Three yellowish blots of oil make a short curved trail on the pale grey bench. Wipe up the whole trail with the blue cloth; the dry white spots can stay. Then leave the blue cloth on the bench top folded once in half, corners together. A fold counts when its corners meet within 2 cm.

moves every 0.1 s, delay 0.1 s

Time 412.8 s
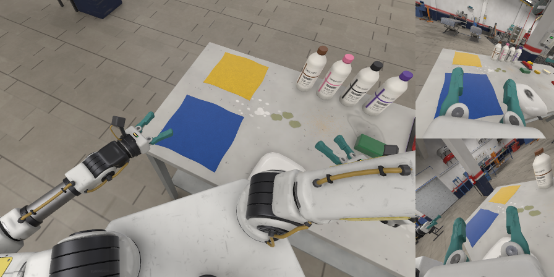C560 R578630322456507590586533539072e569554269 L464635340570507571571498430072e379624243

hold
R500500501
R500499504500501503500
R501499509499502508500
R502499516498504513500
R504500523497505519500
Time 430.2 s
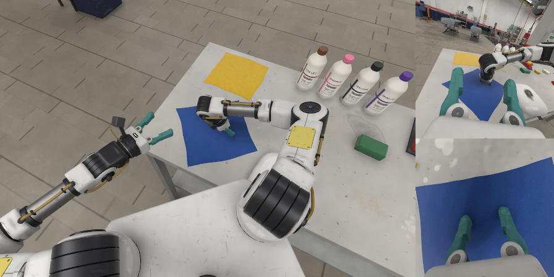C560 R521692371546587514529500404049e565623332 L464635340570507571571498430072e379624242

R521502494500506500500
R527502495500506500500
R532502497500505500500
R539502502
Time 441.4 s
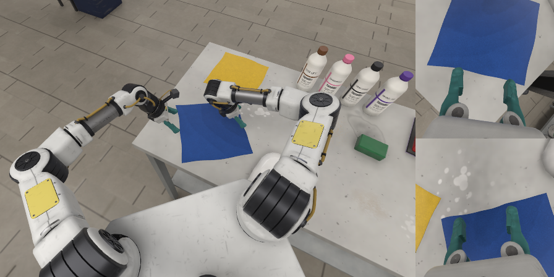C561 R531681376554584508515500401072e568614332 L468675367553585507514500401072e399622296

R498505497500500501477 L508507500501500500477
R497511496 L515516502501501501500
R497516496500501502500 L520525503500501501500
R498517497 L519527503
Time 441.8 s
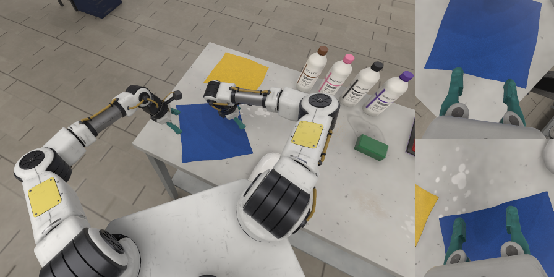C560 R531683376553584508515500401072e567615332 L471678367552585507514500401072e402623298

R498516497500501502500 L514528502500500501500
R498514497 L508526501
R499511498 L503519499
R500510499 L501513499
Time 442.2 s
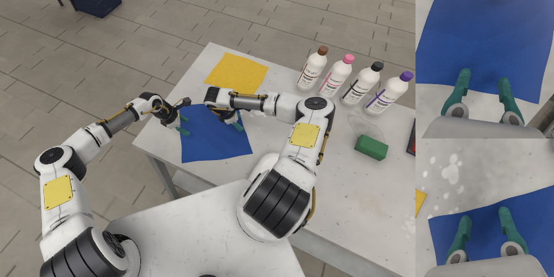C561 R530690374551585507514500401049e566619332 L477689368551586506513499401049e407628301

R500506499 L499506499
L499502499
hold
hold
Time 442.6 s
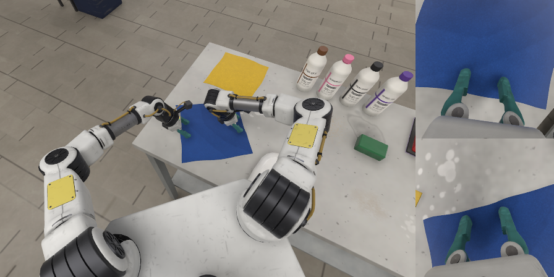C560 R530692375552585507514500401049e566620332 L477692369551586507513500401049e408629302

R500502498500500501490 L500502499500500500490
R500503498500500501490 L500503499500500500490
R500503499500500500490 L500503499500500501490
hold
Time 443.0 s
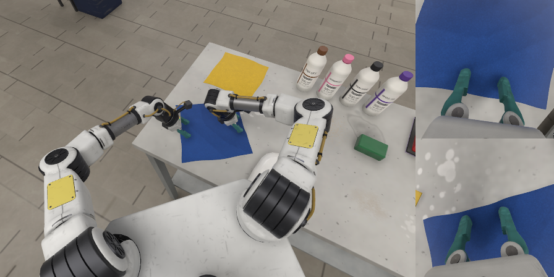C560 R530692375551586507514500401049e566620332 L477692369552585507513500401049e408629302

L500503499500500500490
R500503499500500501490 L500503500500500500490
R500503499500500501490 L500503500500500500490
R501503499500500500493 L500503500500500501490
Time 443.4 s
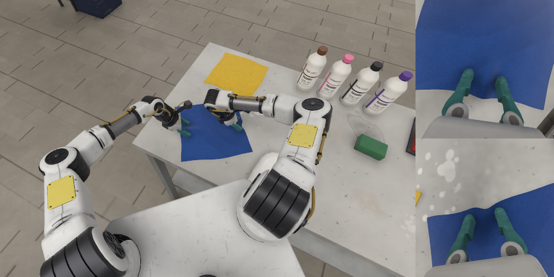C560 R530692375551586507514500401032e566620333 L477692369552585507513500401035e408629302

L500503499
hold
hold
hold
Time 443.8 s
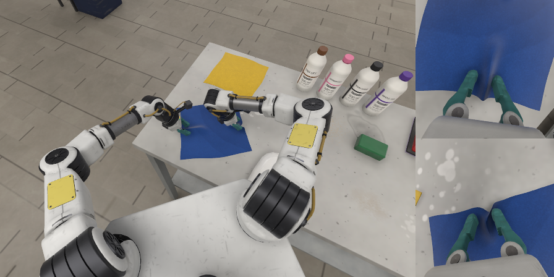C560 R530692375551585507514500401025e566620333 L477692369551586507513500401026e408629302

R501504499500500501490 L500504499500500500490
R501504499500500501490 L500504499500500500490
R500504499500500500492 L500504499500500500492
R500504499499500500492 L500504500500500500492
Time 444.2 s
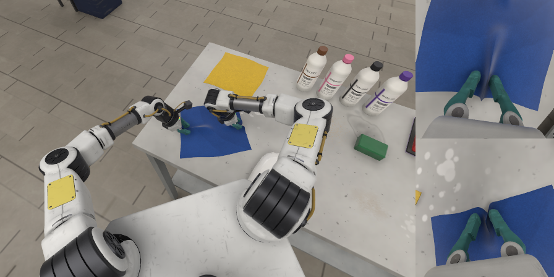C560 R530692375551586507514500401016e566620333 L477692369551585507513500401016e408629302

R500504499499500500492
L500503500500500501495
hold
R501503499500500500495
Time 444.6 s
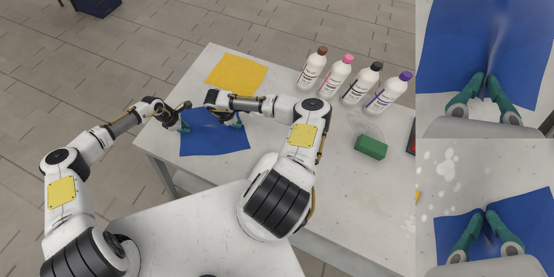C560 R530692375551586507514500401006e566620333 L477693369551585507513500401002e408630302

hold
hold
hold
hold
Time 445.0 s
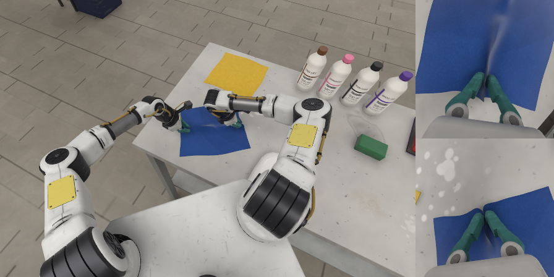C560 R530693375551585507514500401002e566620333 L477693369551586507513500401002e408629302

hold
R500494504499500503500 L500494503
R499485510499499506500 L499485508500499500500
R498476518500499507500 L498475516501498500500
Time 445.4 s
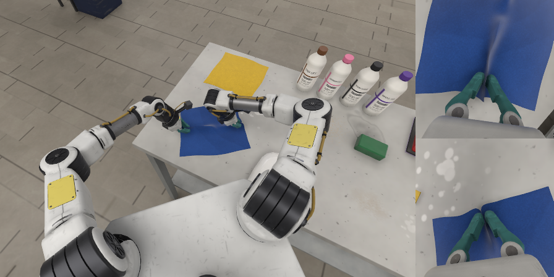C560 R530692376550586507514500401002e566620333 L477692369551586507513500401002e409629302

R496470524501498507500 L497469520502498500500
R494467529502497507500 L496465525503498500500
R493465532502497507500e494490505 L495465527503497500500
R494466529503498504500e491492506 L494466525
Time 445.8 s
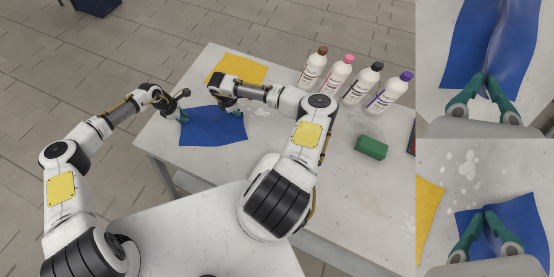C561 R528681385541591508516501401002e567615332 L476681377551586510515502401002e411624305

R496467524503499502500e491489506 L496467521503498500500
R497471516503499500500e493486505 L497471514503499501500
R498475509503499500500e496491503 L498476509503499501500
R499477505503499500500e500493500 L499477505503500500500
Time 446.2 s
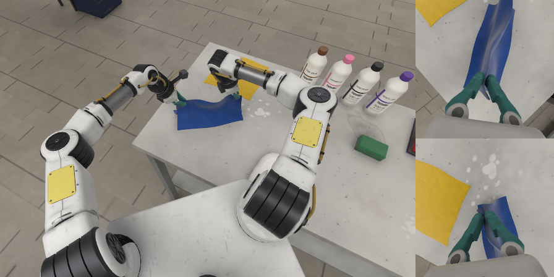C561 R527669394537592512518505402002e564610334 L475669386550586514518505402002e414618307

R499481502503500501500e501493499 L499481501503500500500
R500484500 L499484499
R500486498 L499486499
R500490498 L499490499
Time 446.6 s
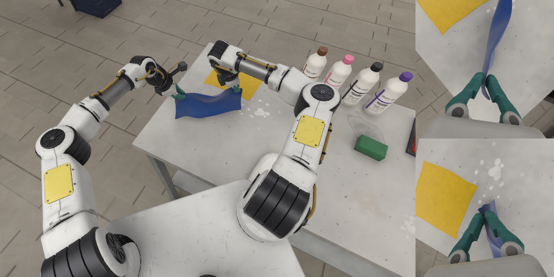C561 R526662396537592515519509402002e564608334 L474662387549585517518509402002e413615308

R499496499 L500496499
hold
hold
hold
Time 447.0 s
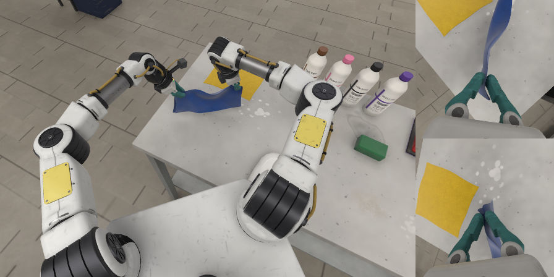C561 R526659396537592515519509402002e564607334 L474659387550585517518509402002e414614308

R501499498 L498499498
R501499499 L496499498
R501499499 L495499498
R501499499 L496499498
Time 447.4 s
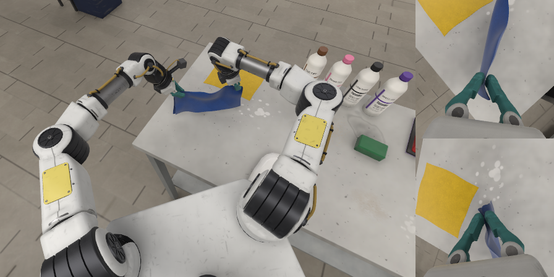C561 R527660396537592515519509402002e565607333 L474659387549585517518509402002e413614307

R501499499
hold
hold
R500504494503500500500 L500505494503500501500
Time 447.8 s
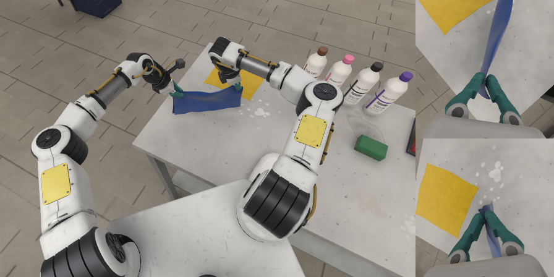C561 R527659396537592515519509402002e565607333 L473659387550585517518509402002e413614307

R501510488506500501500 L501510489506500501500
R503513481508500501500 L502513482508500501500
R504513477509500502500 L503513476509500501500
R504510472510500502500 L504510471510500502500
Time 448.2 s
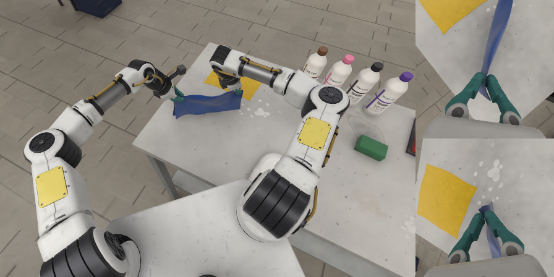C561 R528663392536591521518516403002e569608330 L473663384548585523518516403002e408615304

R504508469510500502500 L505509468510500502500
R505509467510500501500 L505509467511501502500e479501481
R506511467511500501500 L505511466511501502500
R506517467512500502500 L505516466511500502500
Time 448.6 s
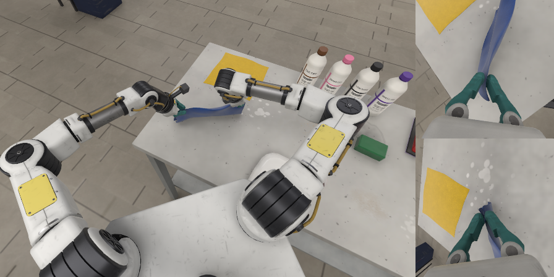C560 R529667381534588534518530406002e578609323 L475667372546582535517530406002e398614297

R506522467512500502500e518513478 L505522466512500502500e492500490
R506528466511500502500e517529475 L506529466511500501500e488521482
R505530467510500502500e515543470 L506531467510501501500e490534480
R504529469509500502500e511544467 L505529470509500501500
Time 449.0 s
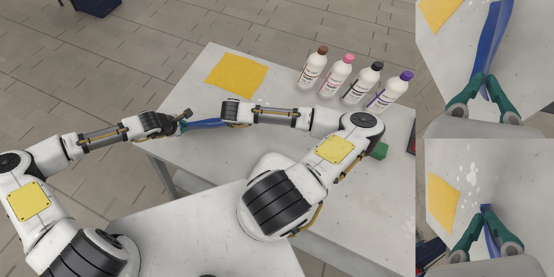C560 R532675369532582548517545412002e586614314 L477675359544576547516545412002e392616290

R504527472508501501500e508539468 L504528472508500502500
R503522477507500501500e505530471 L504522477507500502500
R502516483505500501500e503522476 L503516483506500501500
R501509490503500500500e502513485 L501509490
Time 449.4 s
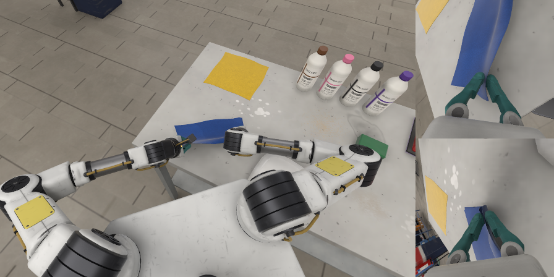C560 R533686358530577557516555418002e590629301 L479686349543571555515555418002e390630283

Re500505495
L500500499
hold
hold
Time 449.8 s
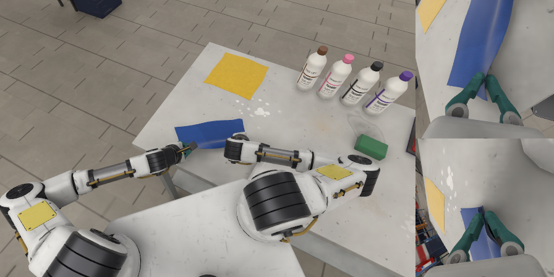C560 R534689355530575559516557419002e590633297 L480689346543570557515557419002e390634280

hold
hold
hold
hold
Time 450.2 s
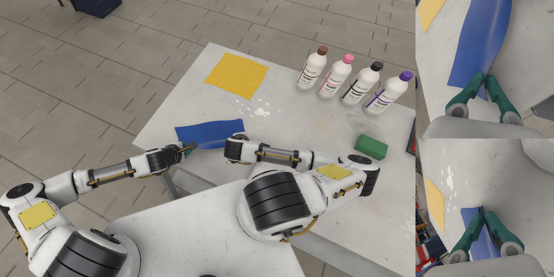C560 R534689356530575559516557419002e590633298 L480689346543570557515557419002e390634280

hold
hold
hold
hold
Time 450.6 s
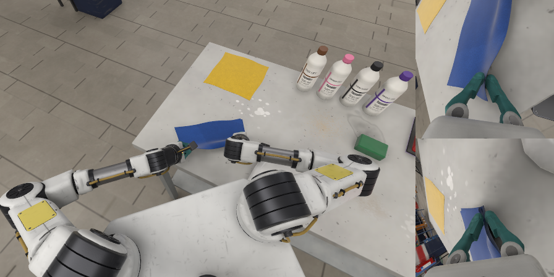C560 R534689356530575559516557419002e590633298 L480689346543570557515557419002e390634280

hold
hold
hold
hold
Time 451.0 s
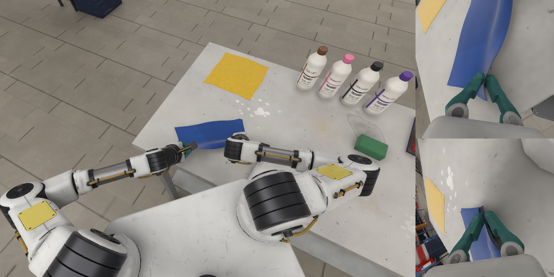C560 R534689356530575559516557419002e590633298 L480689346543570557515557419002e390634280

hold
hold
hold
hold
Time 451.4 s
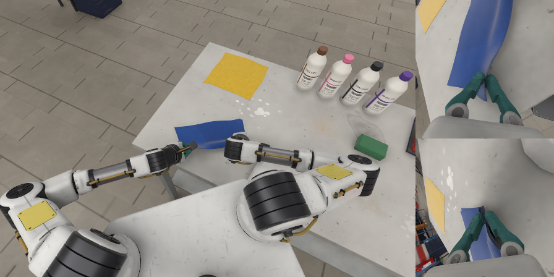C560 R534689356530575559516557419002e590633298 L480689346543570557515557419002e390634280

hold
hold
hold
hold
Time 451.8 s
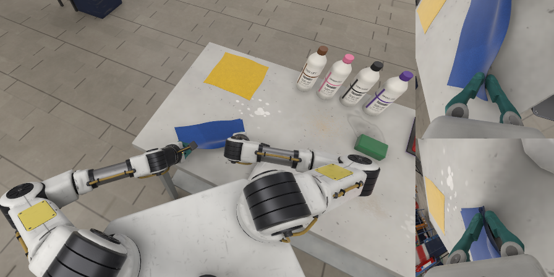C560 R534689356530575559516557419002e590633298 L480689346543570557515557419002e390634280

hold
hold
hold
hold
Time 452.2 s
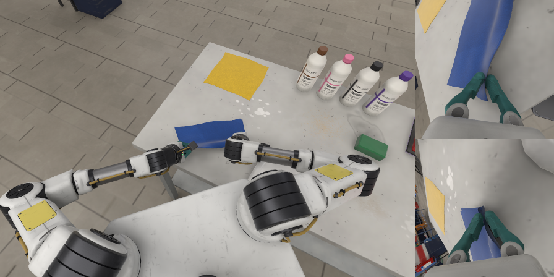C560 R534689356530575559516557419002e590633298 L480689346543570557515557419002e390634280

hold
hold
hold
hold
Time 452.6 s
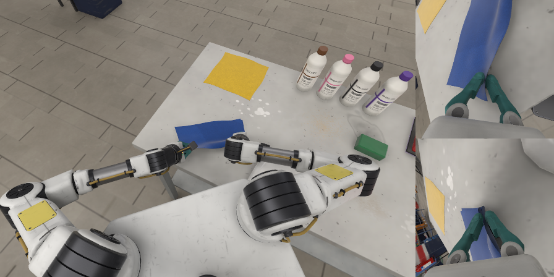C560 R534689356530575559516557419002e590633298 L480689346543570557515557419002e390634280

hold
R500499499500500500533 L500499499500500500533
hold
hold
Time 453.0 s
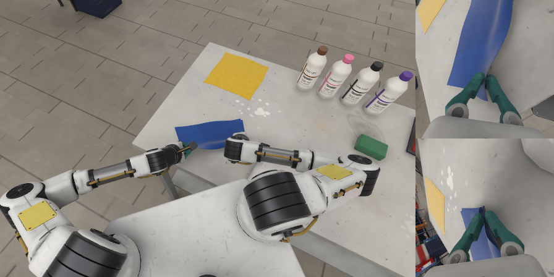C560 R534689356530575559516557419002e590633298 L480689346543570557515557419002e390634280

hold
hold
hold
hold
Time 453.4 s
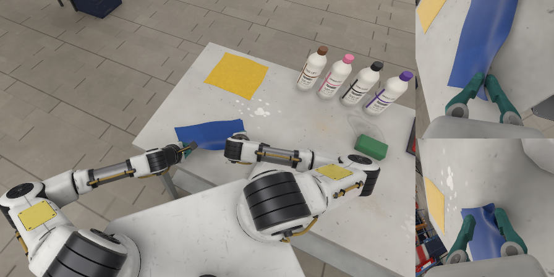C560 R534689356530575559516557419035e590633298 L480689346543570557515557419002e390634280

hold
hold
hold
hold
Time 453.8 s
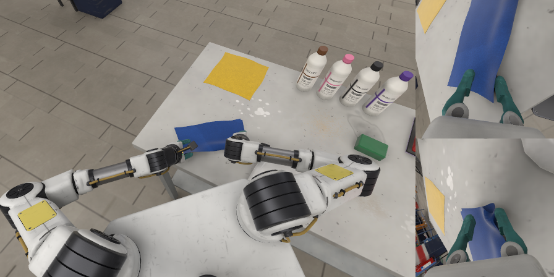C560 R534689356530575559516557419035e590633297 L480689346543570557515557419035e390634280

hold
R497489496498501497537e496509501 L495492495497500500537
R494477495494503494500e491518505 L489484491493500499500
R493468502491504492500 L483476492489500498500
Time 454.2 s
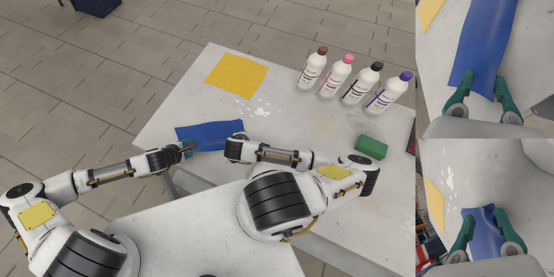C560 R533687355531575558516556419035e589634297 L479688346543571557515556419035e390633280

R495465512489504490500e481506533 L480472497487500498500
R497465522488504489500e479493544 L479470505486500498500
R498467528488505489500e479475550 L480471511485500497500
R499470531489505489500e479457550 L481473515485500497500
